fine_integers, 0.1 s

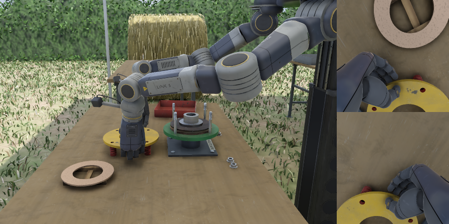R 621 -95 49, 18 78 -60, -8 -59 -80, 13, tips 16 38 122, 21 67 125, 4 66 125, -13 68 122, -28 66 109. L 623 99 49, 18 -77 -61, 7 -61 79, 13, tips 16 -38 122, 21 -66 125, 4 -66 125, -12 -68 122, -27 -69 109. Base. Camera 505 991 424, -3 -96 -28, -100 3 -1
62089,-9466,4946,-22070,1898,-1576,1292,1590,3835,12212,2131,6652,12516,427,6603,12517,-1259,6846,12187,-2753,6644,10885,62268,9913,4930,22236,1802,1627,1271,1602,-3839,12155,2094,-6641,12496,388,-6578,12468,-1249,-6791,12209,-2726,-6855,10908,0,0,0

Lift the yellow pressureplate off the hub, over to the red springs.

62100,-11891,5659,-22088,1906,-1574,2545,1494,2649,12402,2128,6823,12521,430,6815,12521,-1257,7024,12186,-2754,7074,10885,62323,12357,5644,22258,1816,1625,1540,1636,-3841,12148,2093,-6829,12505,390,-6748,12480,-1246,-6925,12208,-2723,-7038,10908,18,-3,0
